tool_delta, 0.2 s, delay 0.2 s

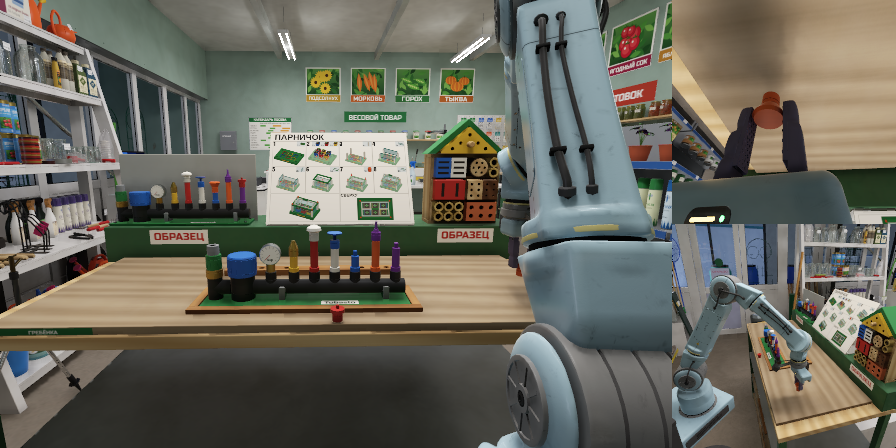R 359 202 685, 1 100 0, -99 1 -13, 27. Base. Camera 288, 0 18 98, 100 0 0

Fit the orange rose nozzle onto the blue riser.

R499588434500499479491 B500500500
